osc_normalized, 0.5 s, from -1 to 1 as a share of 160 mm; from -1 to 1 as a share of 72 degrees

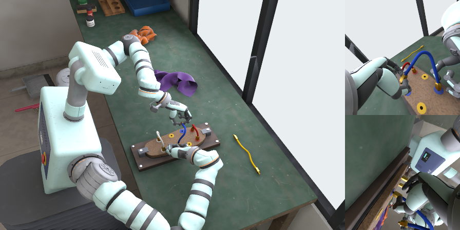R 456 -107 62, 26 86 -43, -96 29 0, 11, tips 14 23 90, 15 55 91, 5 37 62. L 505 -52 99, 4 -39 -92, -97 19 -12, 3, tips 16 -27 90, 16 -48 91, 6 -38 52. Base. Camera 149 -820 1084, 25 62 -74, 93 -38 0

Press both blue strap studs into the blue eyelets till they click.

[0.042, 0.029, 0.019, -0.108, 0.030, 0.002, 1.00, -0.003, -0.033, 0.017, -0.009, 0.036, 0.028, 0.000, 0.000, 0.009, 0.000, 0.000, 0.000, 0.000, 0.000, 0.000, 1.00, 0.000, 0.000, 0.000, 0.000, 0.000, 0.000, 0.000, 0.000, 0.000, 0.000, 0.000, 0.000]
